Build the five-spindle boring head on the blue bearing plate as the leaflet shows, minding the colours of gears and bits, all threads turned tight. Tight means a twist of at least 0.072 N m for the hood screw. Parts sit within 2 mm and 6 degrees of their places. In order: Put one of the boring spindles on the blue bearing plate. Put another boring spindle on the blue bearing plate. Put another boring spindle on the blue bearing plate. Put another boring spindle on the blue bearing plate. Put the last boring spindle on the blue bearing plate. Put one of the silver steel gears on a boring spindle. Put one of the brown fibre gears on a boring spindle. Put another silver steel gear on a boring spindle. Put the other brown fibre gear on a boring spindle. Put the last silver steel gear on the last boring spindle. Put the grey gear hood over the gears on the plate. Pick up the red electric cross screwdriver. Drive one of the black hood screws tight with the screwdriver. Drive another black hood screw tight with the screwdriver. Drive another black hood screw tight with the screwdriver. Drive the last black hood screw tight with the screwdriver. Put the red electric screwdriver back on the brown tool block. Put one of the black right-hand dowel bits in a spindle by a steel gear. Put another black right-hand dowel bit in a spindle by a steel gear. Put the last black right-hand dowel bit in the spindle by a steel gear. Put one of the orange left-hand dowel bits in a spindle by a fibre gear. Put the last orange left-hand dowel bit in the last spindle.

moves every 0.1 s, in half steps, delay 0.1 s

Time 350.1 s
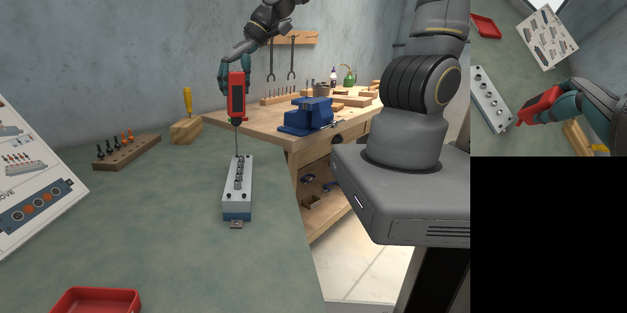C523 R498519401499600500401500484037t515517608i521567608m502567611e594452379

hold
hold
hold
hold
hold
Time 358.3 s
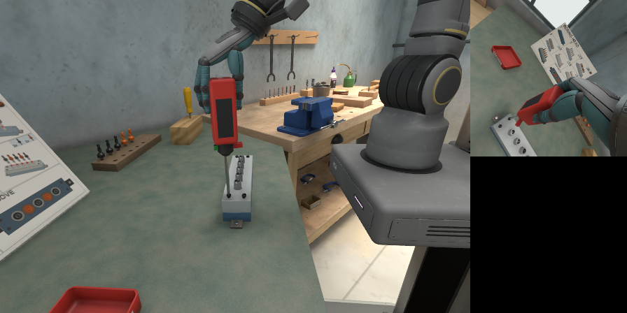C523 R492518350502600503401503483037t515518608i521567608m502567611e590451372

hold
R499508503
R499510503
hold
hold
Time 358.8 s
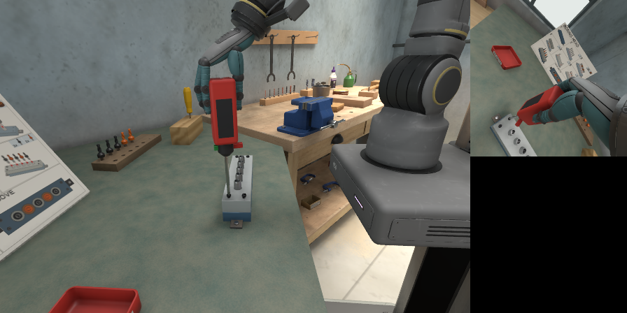C523 R492518350502600503401503483037t515518608i521567608m502567611e590451372

hold
hold
hold
hold
hold
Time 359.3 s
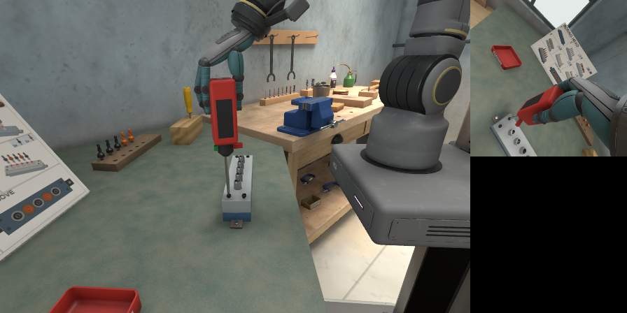C523 R492518350502600503401503483037t515518608i521567608m502567611e590451372

hold
R498510501
hold
hold
R499510503
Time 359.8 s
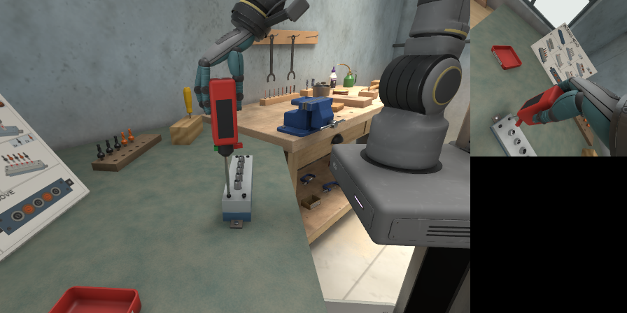C523 R492519350502600503401503483037t515517608i521567608m502567611e590451372

hold
hold
hold
hold
hold
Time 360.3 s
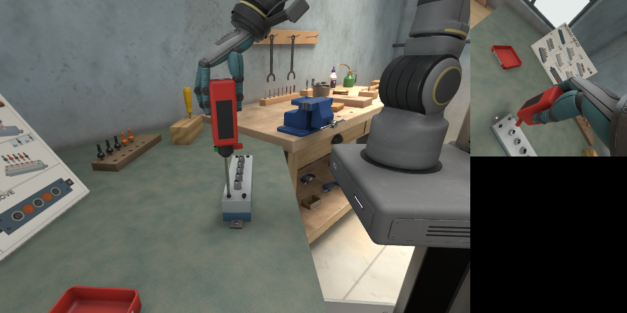C523 R492519350502600503401503483037t515517608i521567608m502567611e590451372

hold
hold
R499508503
hold
hold
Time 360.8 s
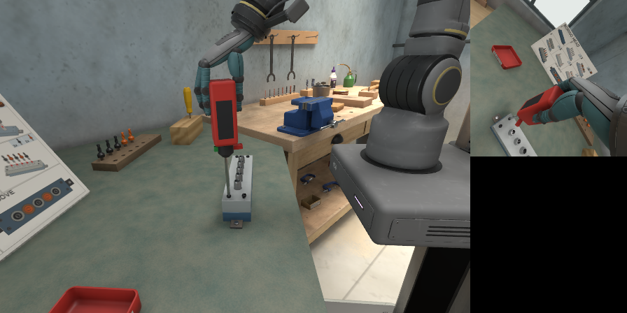C523 R492519350502600503401503483037t515518608i521567608m502567611e590451372

hold
hold
R499508503
hold
hold
